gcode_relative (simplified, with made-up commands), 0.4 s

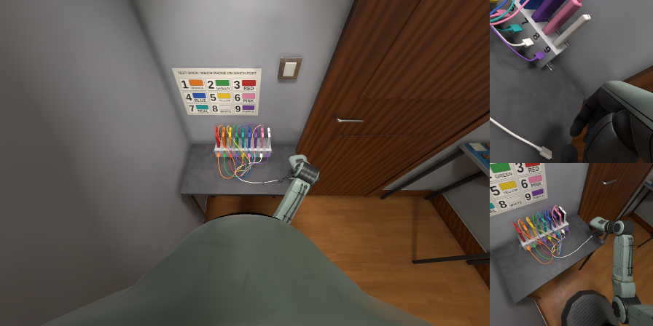R 562 -254 841, 7 -25 -97, 100 3 7, 5, tips 23 39 129, 24 74 131, 8 52 89, -13 49 80. Base. Camera 102 2 1573, 58 1 -82, 2 -100 0

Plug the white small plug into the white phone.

G91 G1 X-0.8 Y-0.5 Z-22.5 A-0.4 B-0.1 C-0.1 S4.6
